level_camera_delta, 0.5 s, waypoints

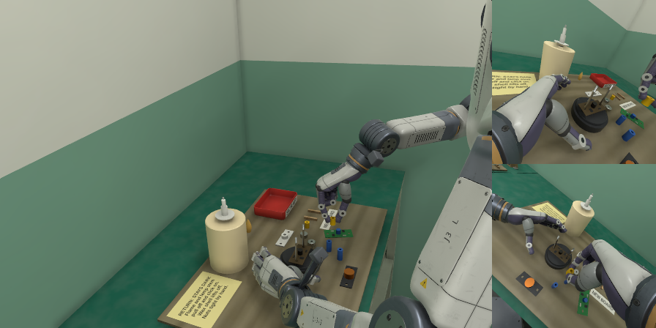R 175 571 874, -4 98 -20, -99 -1 16, 3, tips 15 33 124, 16 56 125, 7 44 64, -10 42 56, -22 41 51. L 63 647 797, 37 50 78, 83 20 -52, 96, tips 15 24 116, 21 -118 116, 5 -119 118, -12 -119 114, -28 -115 94. Base. Camera 696, -3 43 90, 100 6 0

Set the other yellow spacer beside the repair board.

R555577530500500500497t501510497i502490497m500500499r499500500l500501499 L500500500t500500500i500500500m500500500r500500499l500500500 B500500500
